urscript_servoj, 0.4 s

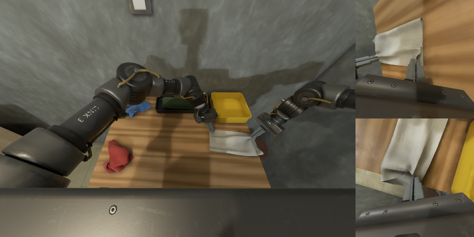R joints 94 63 -122 99 -58 23 9, 415 -403 25, -19 39 -90, 90 44 0, 2. L joints 84 -14 -117 59 -37 37 -30, 450 -186 28, -41 -47 -78, 33 72 -61, 2. Torso joints 718. Base. Head 0 55. Camera 122 -1 603, 57 0 -82, 0 -100 0
servoj([1.6417, 1.0930, -2.1229, 1.7215, -1.0092, 0.3998, 0.1636]) # right
rq_move(251) # right
servoj([1.4688, -0.2496, -2.0475, 1.0376, -0.6448, 0.6522, -0.5202]) # left
rq_move(250) # left
set_torso([0.718])
set_base([0.000, 0.000, 0.0000])
set_head([0.0007, 0.9609])

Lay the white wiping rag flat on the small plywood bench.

servoj([1.6357, 1.1043, -2.1244, 1.7285, -1.0063, 0.3934, 0.1571]) # right
rq_move(172) # right
servoj([1.4649, -0.2548, -2.0530, 1.0302, -0.6439, 0.6506, -0.5229]) # left
rq_move(223) # left
